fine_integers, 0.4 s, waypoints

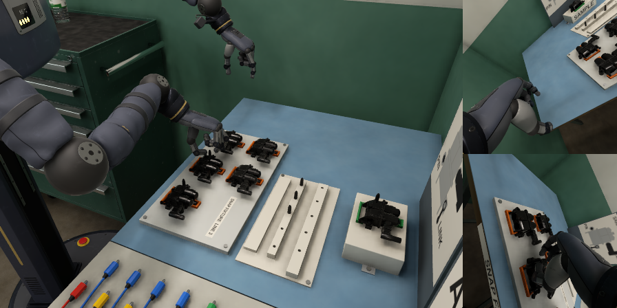R 480 -14 25, 14 -28 -95, 97 23 7, 8, tips 17 31 107, 18 62 108, 7 44 66, -10 41 58, -22 41 54. L 567 298 122, 1 0 -100, -91 42 -1, 45, tips 15 -6 124, 15 -87 125, 6 -44 74, -10 -40 66, -22 -39 60. Base. Camera 533 -741 552, 0 81 -59, 100 -1 -2
48033,-1415,2489,17741,22262,-1950,789,1683,3056,10653,1806,6245,10814,669,4445,6646,-1022,4141,5837,-2219,4060,5357,56680,29765,12204,-16913,26416,-100,4461,1507,-586,12437,1495,-8728,12543,624,-4367,7404,-984,-4044,6568,-2167,-3917,5973,0,0,0

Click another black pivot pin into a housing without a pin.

49237,-2912,5323,17832,22368,-1999,842,1760,3082,10608,1780,6377,10814,570,4360,7390,-1013,4043,6365,-2198,4002,5771,56696,29795,12175,-16912,26415,-97,4420,1506,-595,12438,1500,-8736,12573,625,-4390,7374,-991,-4061,6533,-2149,-3919,5979,-4,-2,1
